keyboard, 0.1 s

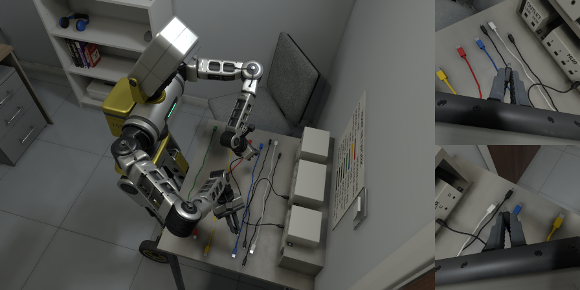R 80 1174 512, 29 77 -57, -89 0 -45, 11. L 178 1155 858, 57 76 31, 47 0 -88, 11. Base. Camera 1285, 1 79 61, 100 -1 0

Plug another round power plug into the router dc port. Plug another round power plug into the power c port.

R> a1 r3 w2 q4 x11 L> a5 r5 s13 e4 x11
